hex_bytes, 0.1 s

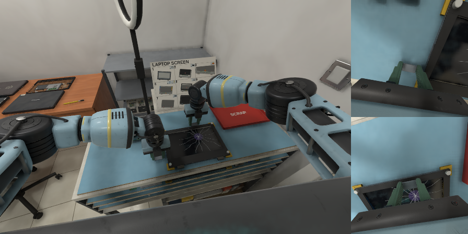R 102 532 490, 0 100 0, 97 0 22, 35. L -81 562 305, -1 100 0, 97 1 23, 35. Base. Head -8 45. Camera 588, 0 71 71, 100 0 0

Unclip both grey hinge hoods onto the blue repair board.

8677D986A800800800FFF800800800800800800FFB800800800800800
